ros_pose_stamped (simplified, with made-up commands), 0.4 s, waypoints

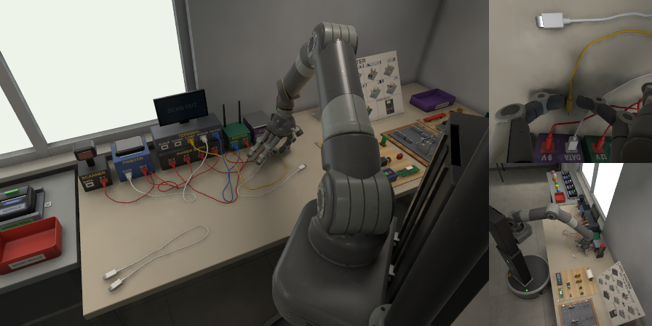R 405 -530 23, 6 12 -99, 48 87 14, 18, tips 0 -22 158, 30 123 158, 0 19 160, -30 123 159. Base. Camera 54 460 816, 35 -69 -63, -90 -44 -2
pose: {position: {x: 0.4046, y: -0.5302, z: 0.0227}, orientation: {x: 0.247, y: 0.967, z: 0.067, w: 0.015}}
gripper: {position: 0.0184}
thumb: {thumb_x: 0.0000, thumb_y: -0.0224, thumb_z: 0.1577}
index: {index_x: 0.0303, index_y: 0.1230, index_z: 0.1578}
middle: {middle_x: 0.0000, middle_y: 0.0193, middle_z: 0.1598}
ring: {ring_x: -0.0303, ring_y: 0.1227, ring_z: 0.1588}
base: {forward: 0.0000, left: 0.0000, turn_left: 0.000}

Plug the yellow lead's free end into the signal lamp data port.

pose: {position: {x: 0.4052, y: -0.5276, z: 0.0065}, orientation: {x: 0.247, y: 0.967, z: 0.066, w: 0.016}}
gripper: {position: 0.0132}
thumb: {thumb_x: 0.0000, thumb_y: -0.0201, thumb_z: 0.1572}
index: {index_x: 0.0303, index_y: 0.1237, index_z: 0.1575}
middle: {middle_x: 0.0000, middle_y: 0.0164, middle_z: 0.1594}
ring: {ring_x: -0.0303, ring_y: 0.1232, ring_z: 0.1579}
base: {forward: 0.0001, left: 0.0000, turn_left: 0.000}
